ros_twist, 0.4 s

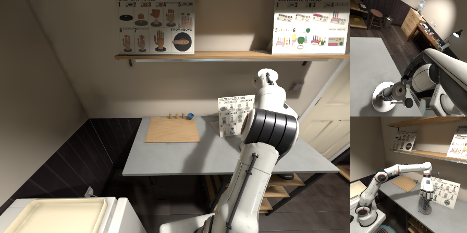R 413 -476 1117, -1 -2 -100, -90 -43 2, 14, tips 20 48 176, 33 83 177, 9 84 177, -14 57 94, -30 56 85. Base. Camera 28 140 1553, 81 -14 -57, -17 -99 0

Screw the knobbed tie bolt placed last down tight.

twist: {linear: {x: 0.002, y: -0.003, z: 0.029}, angular: {x: -0.01, y: -0.01, z: -0.47}}
gripper: {position: 0.005}
thumb: {thumb_x: 0.000, thumb_y: 0.000, thumb_z: 0.000}
index: {index_x: 0.001, index_y: 0.003, index_z: 0.002}
middle: {middle_x: 0.000, middle_y: 0.000, middle_z: 0.000}
ring: {ring_x: 0.000, ring_y: 0.000, ring_z: 0.000}
little: {little_x: 0.000, little_y: 0.000, little_z: 0.000}
cmd_vel: {linear: {x: 0.000, y: 0.000}, angular: {z: 0.000}}
